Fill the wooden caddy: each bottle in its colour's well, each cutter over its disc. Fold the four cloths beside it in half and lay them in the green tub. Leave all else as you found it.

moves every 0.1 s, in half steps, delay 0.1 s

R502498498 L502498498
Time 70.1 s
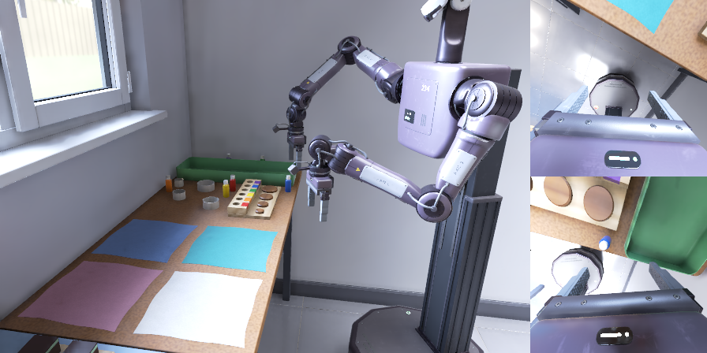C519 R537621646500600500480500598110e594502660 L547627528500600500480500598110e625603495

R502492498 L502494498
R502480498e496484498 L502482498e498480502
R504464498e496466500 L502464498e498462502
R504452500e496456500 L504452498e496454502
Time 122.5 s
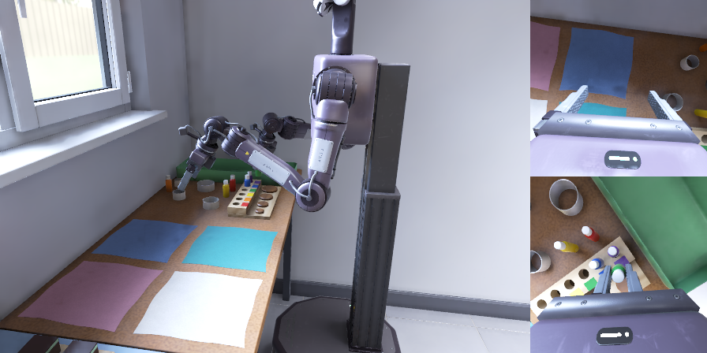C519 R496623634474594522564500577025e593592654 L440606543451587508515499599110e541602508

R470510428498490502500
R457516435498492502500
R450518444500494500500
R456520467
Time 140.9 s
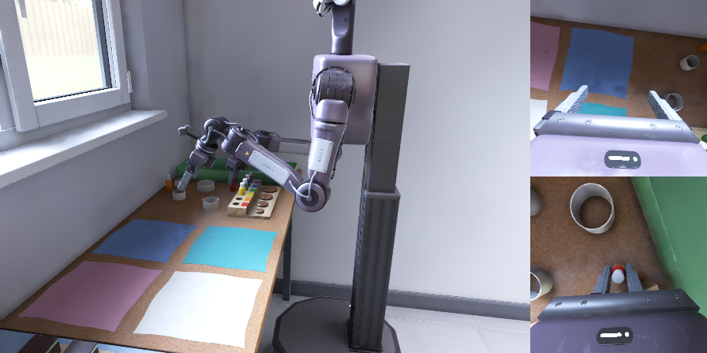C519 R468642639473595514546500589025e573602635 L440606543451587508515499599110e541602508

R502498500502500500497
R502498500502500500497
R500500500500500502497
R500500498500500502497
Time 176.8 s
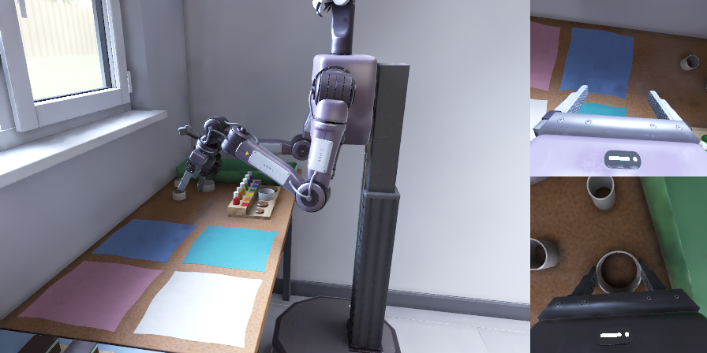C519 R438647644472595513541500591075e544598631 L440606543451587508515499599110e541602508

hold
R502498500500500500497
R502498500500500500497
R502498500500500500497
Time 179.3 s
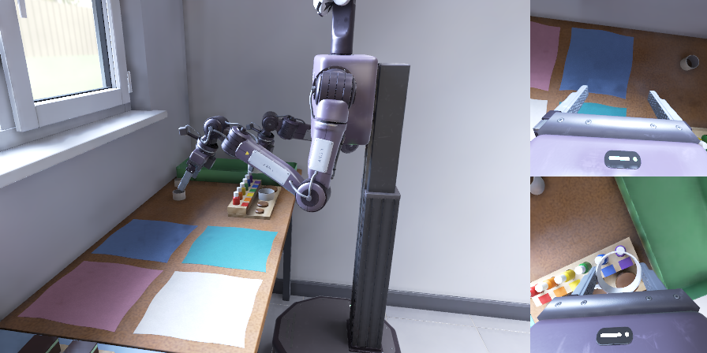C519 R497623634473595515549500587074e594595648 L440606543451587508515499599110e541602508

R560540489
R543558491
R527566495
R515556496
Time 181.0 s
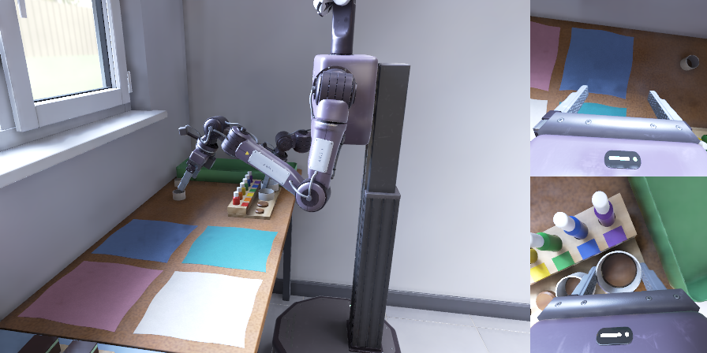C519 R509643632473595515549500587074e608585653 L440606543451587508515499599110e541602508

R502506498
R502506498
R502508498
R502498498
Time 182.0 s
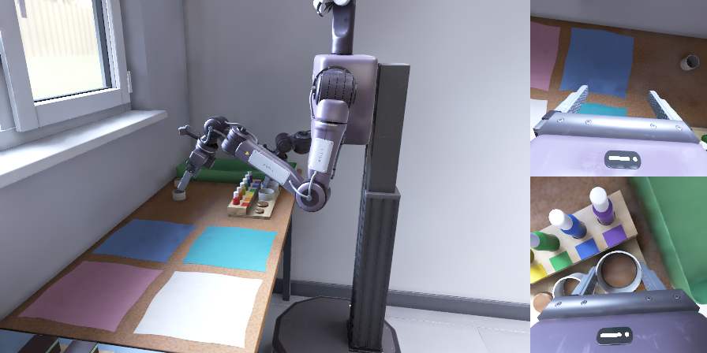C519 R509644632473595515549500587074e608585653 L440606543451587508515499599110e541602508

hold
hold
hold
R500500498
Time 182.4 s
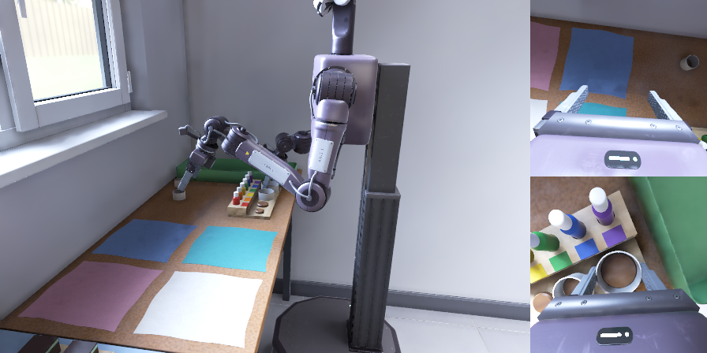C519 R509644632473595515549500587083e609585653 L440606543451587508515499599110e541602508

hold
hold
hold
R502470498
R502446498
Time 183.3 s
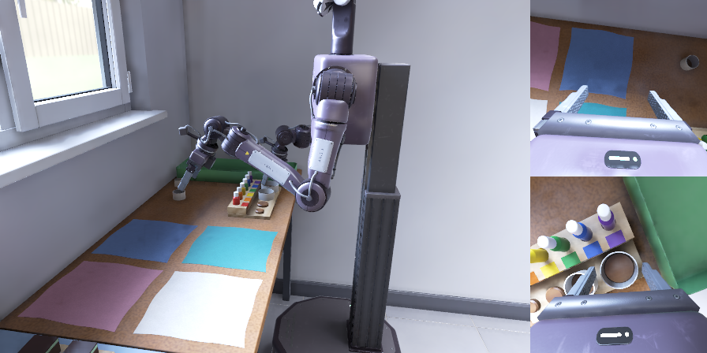C519 R509636632473595515549500587084e608584655 L440606543451587508515499599110e541602508

hold
R488480497502492502497
R475460493502484502500
R459450491500478502500
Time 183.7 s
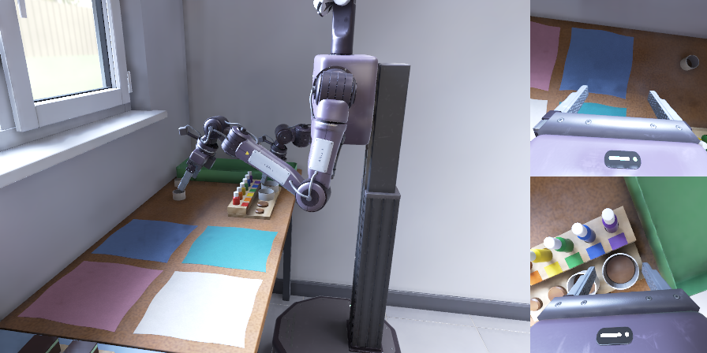C519 R507634632472595515545500589084e607585655 L440606543451587508515499599110e541602508

R443452489500478502500
R427470485502482502497
R415486486502488502500
R411494485500490502497
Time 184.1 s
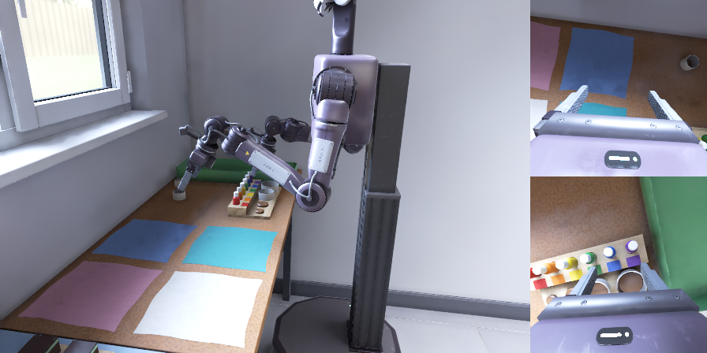C519 R493626629469594511532500595079e598594644 L440606542451587508515499599110e541602508

R413496486500492502500
R413496486500492502497
R413498486500494502500
R413506486500496502497
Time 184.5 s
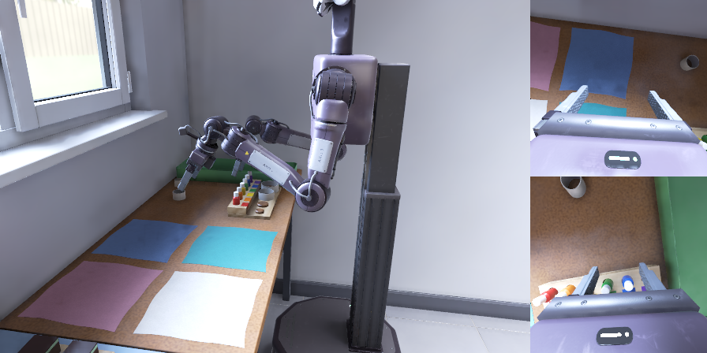C519 R473625626467594508526500597073e578601638 L440606543451587508515499599110e541602508

R415512486
R415514486
R415514486
R415512486
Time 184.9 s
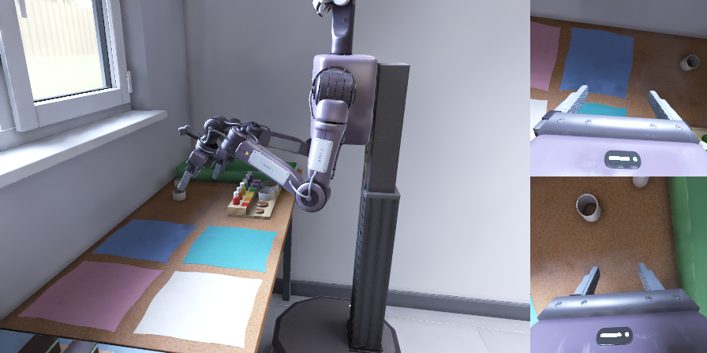C519 R453628623467594508524500597070e559602633 L440606543451587508515499599110e541602508

R415512488
R413514488500500500497
R413514488
R415514486
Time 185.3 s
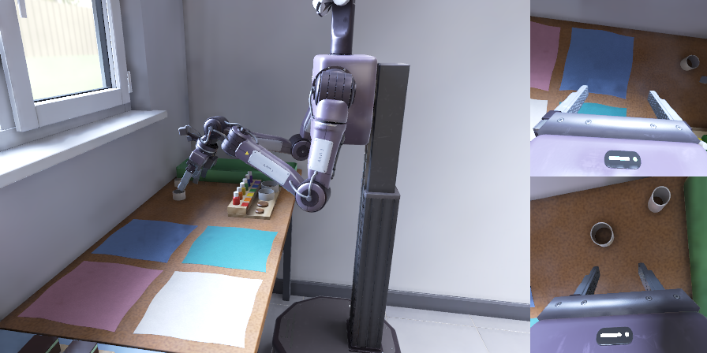C519 R433631620468594508524500597070e542597629 L440606542451587508515499599110e541602508

R419512486
R437510490
R458506495
R480502500
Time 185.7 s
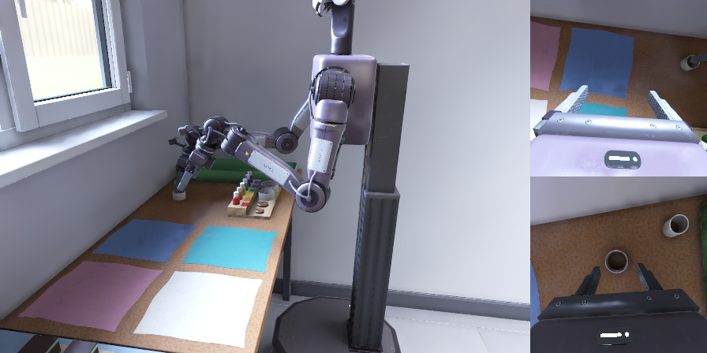C519 R417634617468594508524500597067e526589624 L440606542451587508515499599110e541602508

R496498500
hold
hold
hold
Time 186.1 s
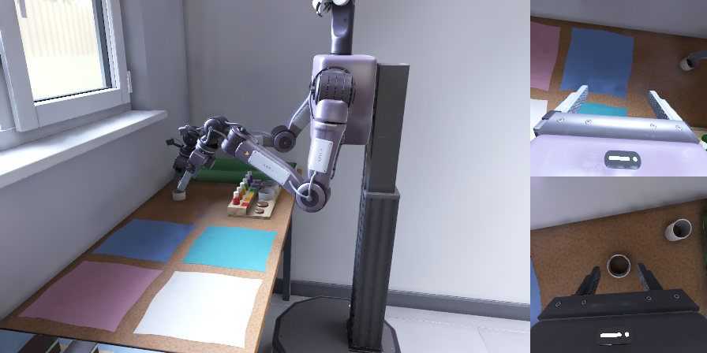C519 R415634616467594508524500597067e524587624 L440606542451587508515499599110e541602508

hold
R500508502
R498520502
R496528502
R494532503
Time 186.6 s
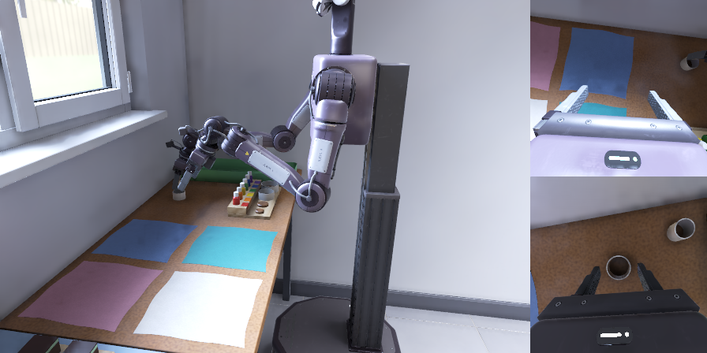C519 R415638617467594508524500597067e523587623 L440606542451587508515499599110e541602508

R498534502
R502534500
R502528500
R502518500
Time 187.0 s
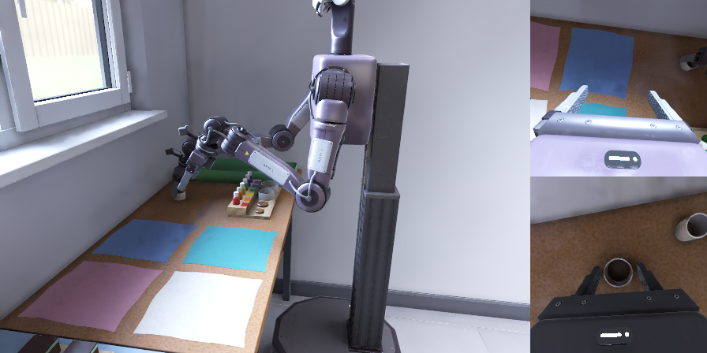C519 R414646617467594508524500597067e522586623 L440606542451587508515499599110e541602508

hold
R504500500
hold
R502498500
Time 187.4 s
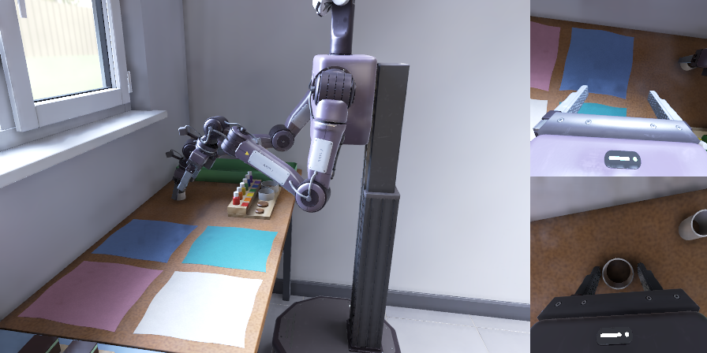C519 R414647617467594508524500597067e522586622 L440606542451587508515499599110e541602508

hold
R502498500500500502497
hold
hold
hold
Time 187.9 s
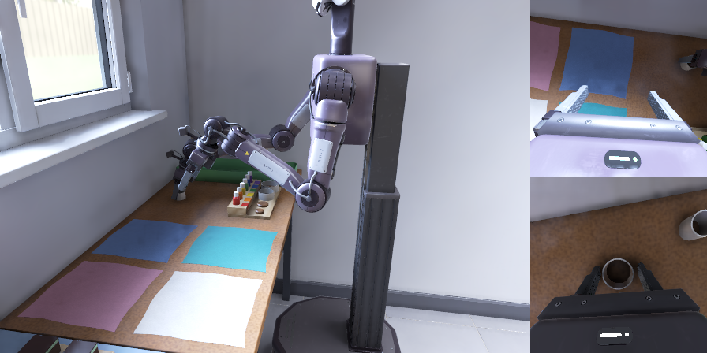C519 R414647617466594508524500597067e522586622 L440606542451587508515499599110e541602508

R504498500500500500497
hold
R502498500500500500497
hold
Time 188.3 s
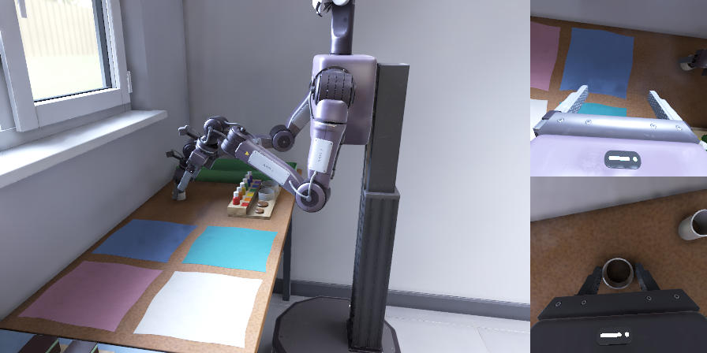C519 R414647617466594508524500597061e522586622 L440606542451587508515499599110e541602508

R502498500500500500497
hold
R502498500500500500497
hold
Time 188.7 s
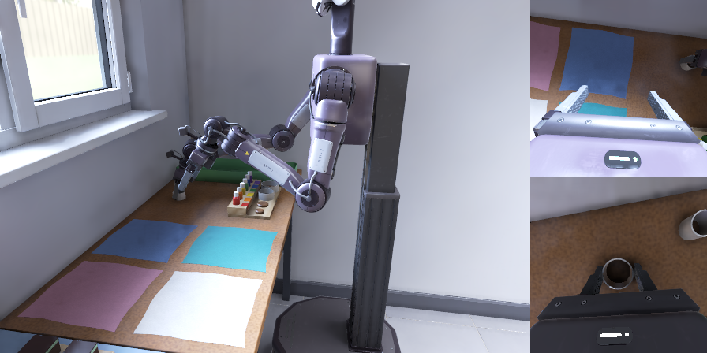C519 R414647617467594508524500597052e522586622 L440606542451587508515499599110e541602508

R502498500500500500497
hold
R504498500500500500497
R504498500500500500497
R502498500500500500497
R502498500500500500497
hold
R504494500
R508476499500500500497
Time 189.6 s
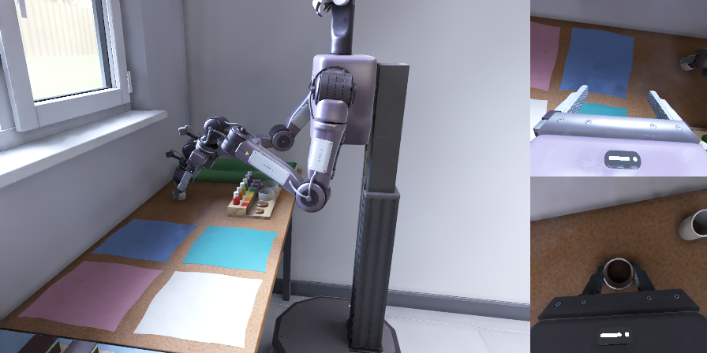C519 R414647617467594508524500597051e522586622 L440606542451587508515499599110e541602508

R514458498
R533450492
R552452486
R567462482
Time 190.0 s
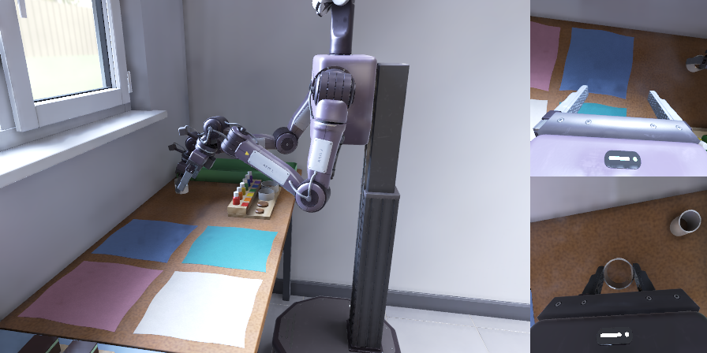C519 R419639616467594508524500597051e526589623 L440606542451587508515499599110e541602508

R575470477
R579474475
R579474475
R579474475
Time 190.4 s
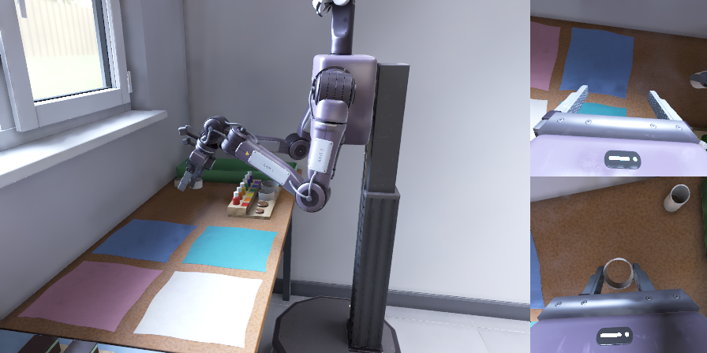C519 R435632610467594508524500597051e538596627 L440606542451587508515499599110e541602508

R579476475
R579476477
R579474477
R577474475
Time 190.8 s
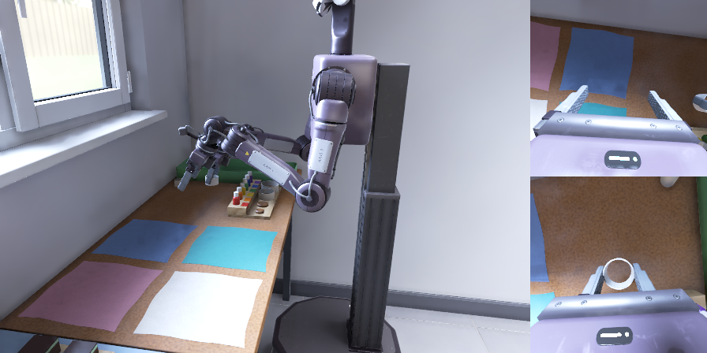C519 R452626605467594508524500597051e549600633 L440606542451587508515499599110e541602508

R579478475
R581486475
R581496475
R581500475
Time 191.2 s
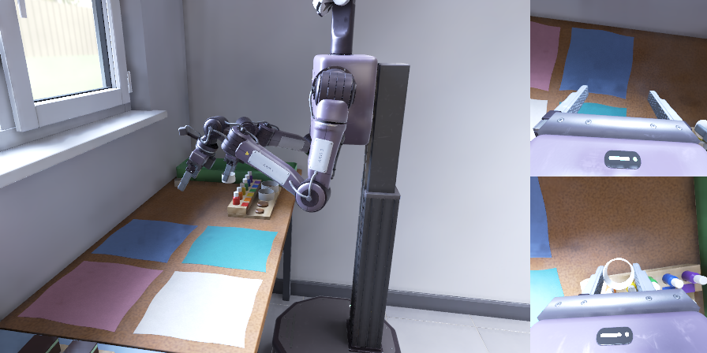C519 R470622600467594508524500597051e557600642 L440606542451587508515499599110e541602508

R583500476
R583500476
R581502475
R575520477
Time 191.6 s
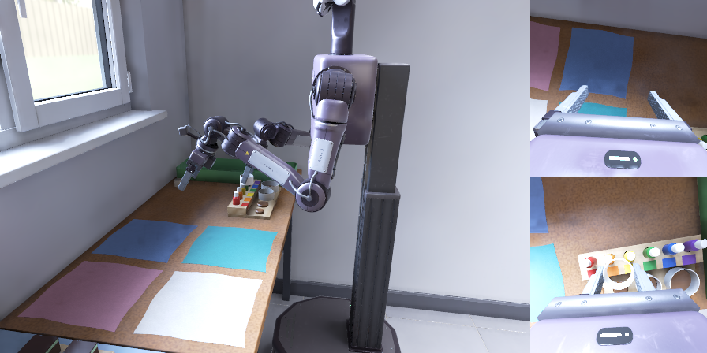C519 R488622594467594508524500597051e562596654 L440606542451587508515499599110e541602508

R565540479500500500500
R548556486
R533564490
R519558494
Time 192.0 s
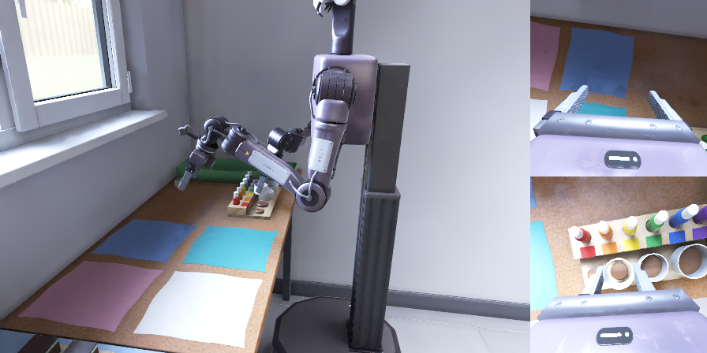C519 R500632591467594509525500597051e563591663 L440606543451587508515499599110e541602508

R508542497
R504520498
hold
hold
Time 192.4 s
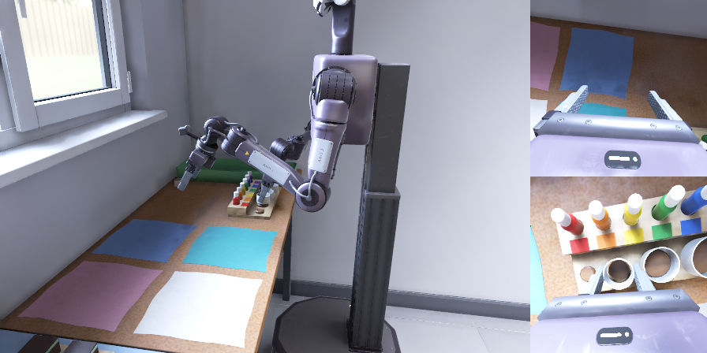C519 R502640590467594508525500597051e564591664 L440606543451587508515499599110e541602508

hold
R502502500
R500506500
R500506498
R500506498
